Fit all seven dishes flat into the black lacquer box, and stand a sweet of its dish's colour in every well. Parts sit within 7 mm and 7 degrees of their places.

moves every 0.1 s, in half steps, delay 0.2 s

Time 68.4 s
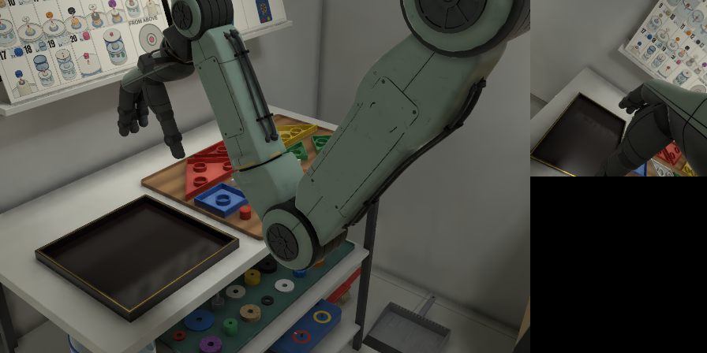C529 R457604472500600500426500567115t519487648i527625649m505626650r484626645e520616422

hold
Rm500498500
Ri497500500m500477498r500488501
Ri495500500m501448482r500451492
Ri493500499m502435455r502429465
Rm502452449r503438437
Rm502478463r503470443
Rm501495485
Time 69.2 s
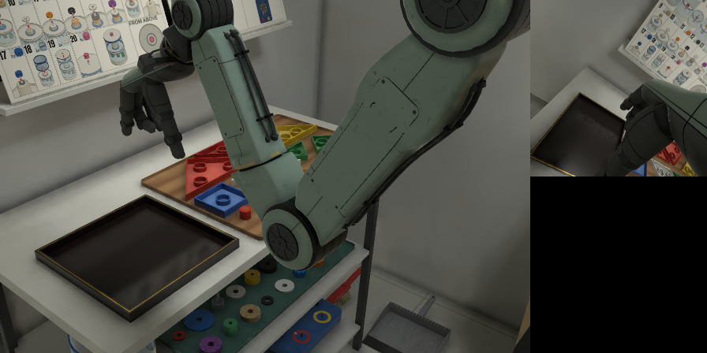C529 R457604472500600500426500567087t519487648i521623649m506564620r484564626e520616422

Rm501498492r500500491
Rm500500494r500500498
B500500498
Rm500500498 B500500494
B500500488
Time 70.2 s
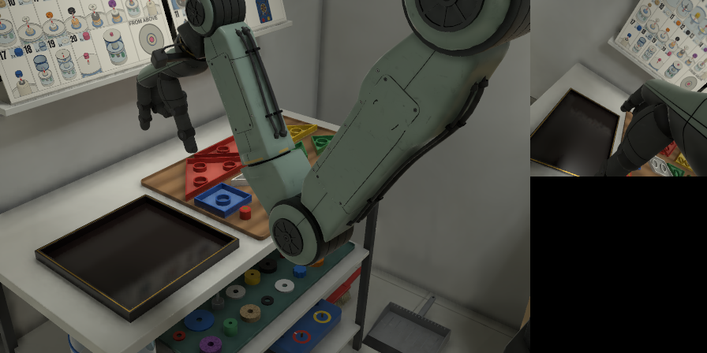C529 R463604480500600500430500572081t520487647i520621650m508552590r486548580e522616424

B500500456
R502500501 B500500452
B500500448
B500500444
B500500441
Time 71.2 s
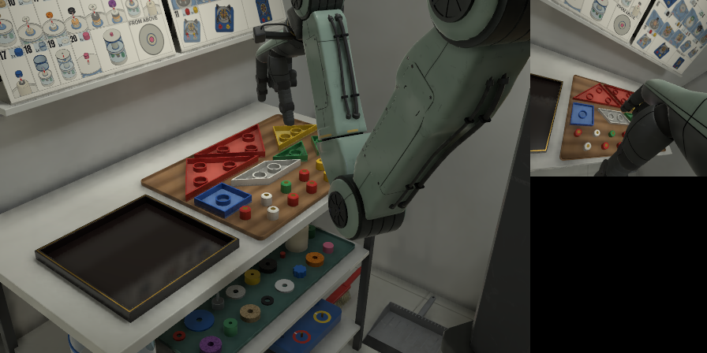C529 R513604514500600500464500593081t520487647i520621650m508552590r486548580e545616439

B500500432
B500500433
B500500434
B500500435
B500500436
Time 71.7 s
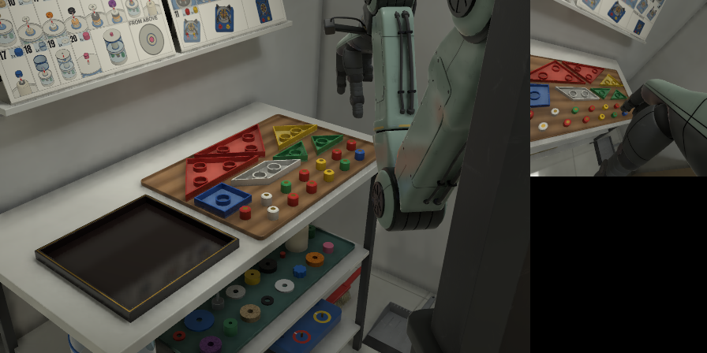C529 R551604524500600500490500599081t520487647i520621650m508552590r486548580e562616444

B500500439
B500500442
B500500445
B500500448
B500500452
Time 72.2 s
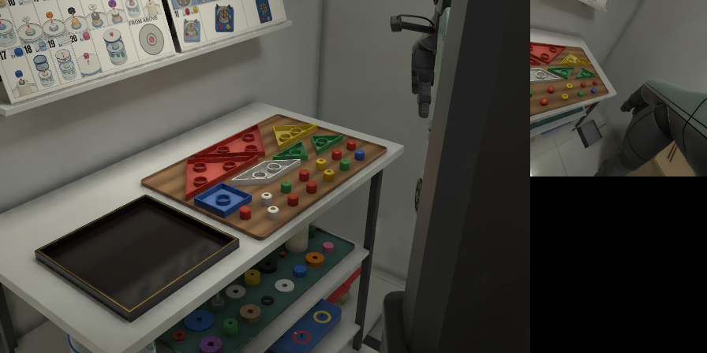C529 R587604524500600500514500599081t520487647i520621650m508552590r486548580e579616444

B500500457
R497498501 B500500462
B500500467
B500500472
B500500477
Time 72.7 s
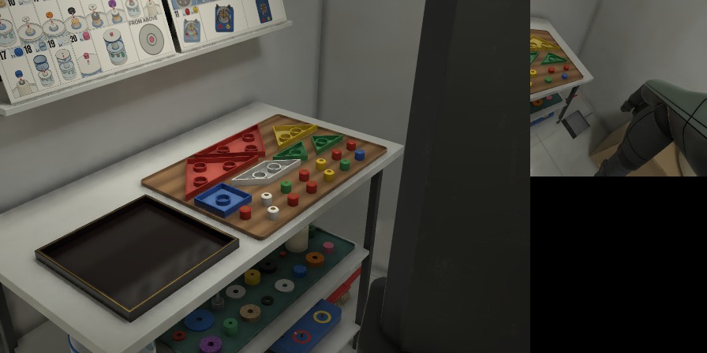C529 R612604519500600500531500595081t520487647i520621650m508552590r486548580e591616441

B500500483
R497500501 B500500489
B500500495
B503500500
B509500504
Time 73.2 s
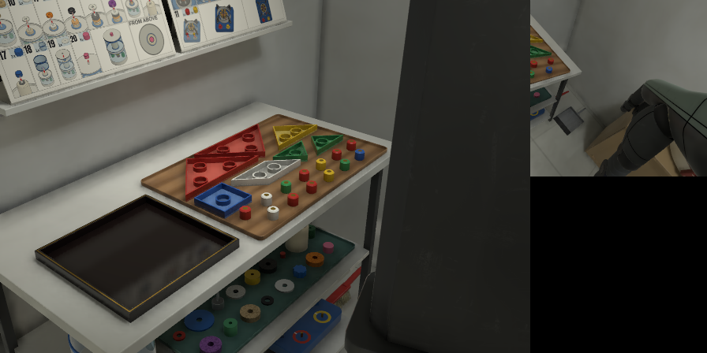C529 R621604516500600500537500593081t520487647i520621650m508552590r486548580e596616439

B517500507
B524500510
B532500512
R501502503 B539501515
B544501517
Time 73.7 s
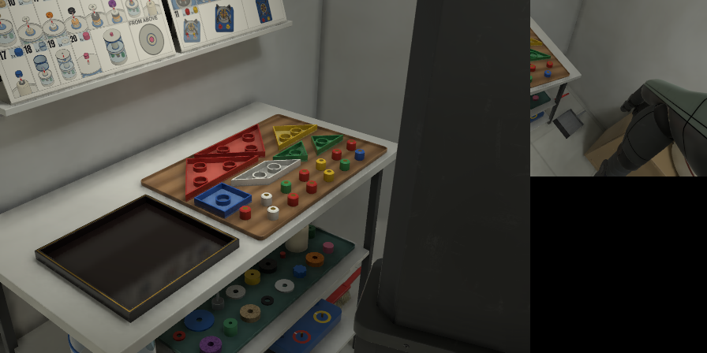C529 R621604525500600500535500594081t520487647i520621650m508552590r486548580e597616446

B549501517
B554501519
B558501521
B560501522
B561501523
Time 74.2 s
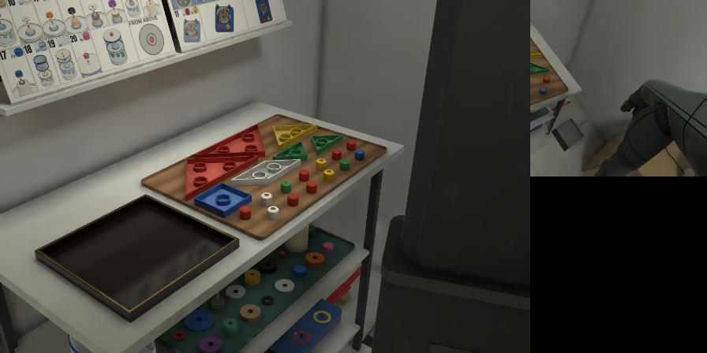C529 R620604554500600500528500596081t520487647i520621650m508552590r486548580e601616472

R497500501 B561501523
B560501522
B558501521
B555501520
B551501519
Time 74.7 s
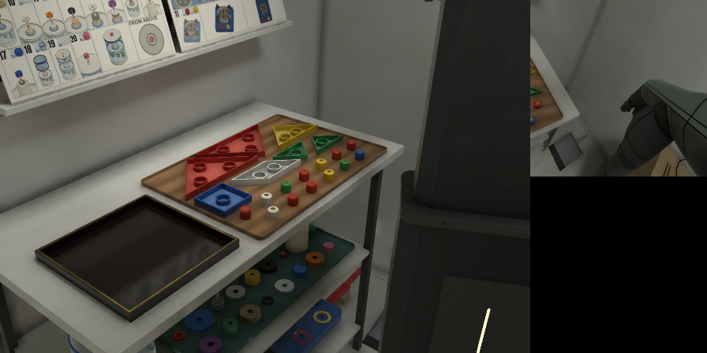C529 R615604590500600500520500598081t520487647i520621650m508552590r486548580e604616506

B547501517
R502498496 B541501515
B534501512
B527501509
B520500506
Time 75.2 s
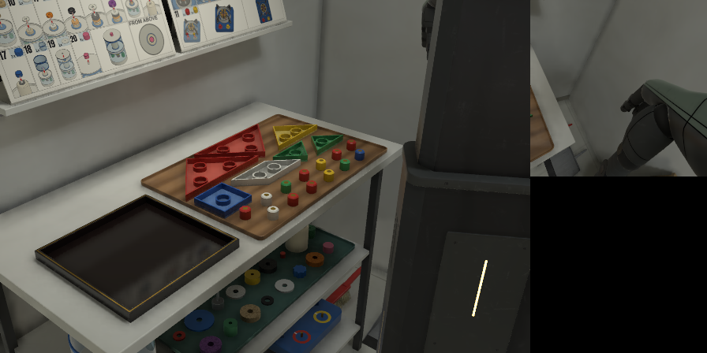C529 R610604617500600500513500599081t520487647i520621650m508552590r486548580e604616534

B512500503
R499498497 B504500503
B500500509
B500500521
B500500534
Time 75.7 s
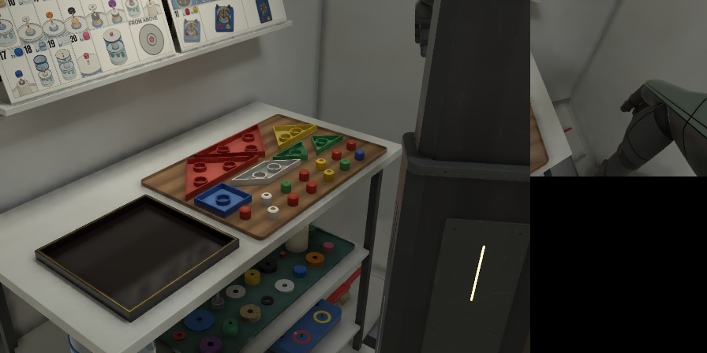C529 R608604625500600500511500599081t520487647i520621650m508552590r486548580e604616544

R496502503 B500500544
B500500552
B500500556
R499498497 B500500556
B500500554
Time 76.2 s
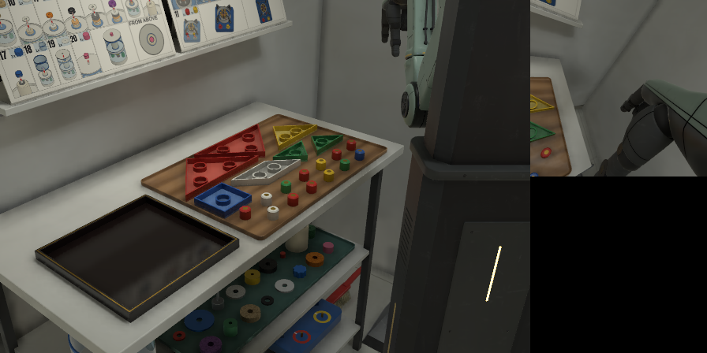C529 R584604625500600500495500600081t520487647i520621650m508552590r486548580e594616544

B500500548
B500500538
B500500526
B500500514
R504500502
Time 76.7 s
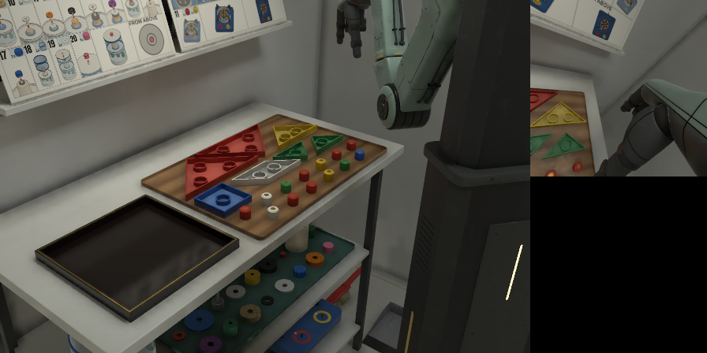C529 R557604620500600500478500597081t520487647i520621650m508552590r486548580e581616543

R504500502
hold
hold
R498502499i500501500
R491516500500504500500t500503501i500497500
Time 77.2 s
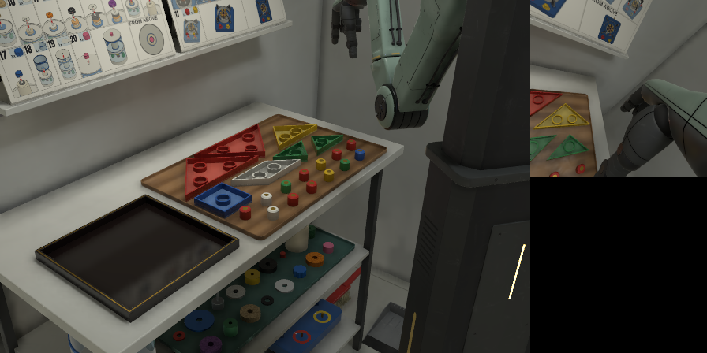C529 R556604620500600500476500597081t520487647i520621650m508552590r486548580e580616542

R482536500500508500500t500507501i500494500
R469562499500512500500t500510501i500491500
R454580501500516500500t500511501i500495500
R442594499500520500500t500504500i500496500
R435602500502522501500t500504500
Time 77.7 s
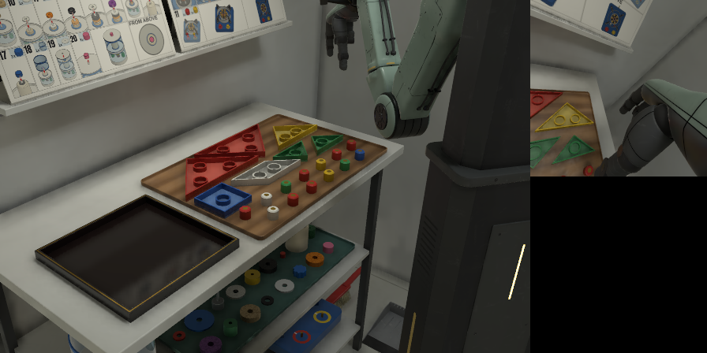C529 R550614620500600499483501599068t520495649i520613650m508552590r486548580e578618536

R428602499503526499500i500496500
R424598499503528499500t500515501i500484501m500500497r500501497
R417594500502530501500t500501500i499500500m499500500r500501500
R411588501502532501500t500499500m500500501r500500501
R409574502502532501500m500500502
